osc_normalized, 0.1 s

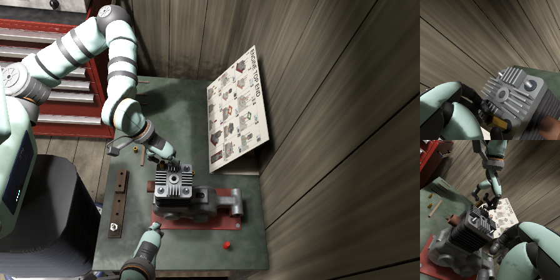R 475 -184 1081, 7 20 -98, 36 91 21, 14, tips 14 20 91, 14 58 92, 6 36 62. L 487 39 1047, 4 -1 -100, -96 27 -4, 11, tips 15 -23 90, 14 -57 92, 5 -36 59. Base. Camera 512 -331 1797, 12 51 -85, 99 -2 13

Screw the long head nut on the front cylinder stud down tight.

[0.000, 0.000, 0.000, 0.000, 0.000, 0.000, 0.65, 0.000, 0.000, 0.000, 0.000, 0.000, 0.000, 0.000, 0.000, 0.000, -0.002, 0.001, 0.000, 0.001, 0.000, 0.347, 0.86, 0.000, -0.009, 0.000, 0.000, 0.011, 0.000, 0.000, 0.000, 0.000, 0.000, 0.000, 0.000]
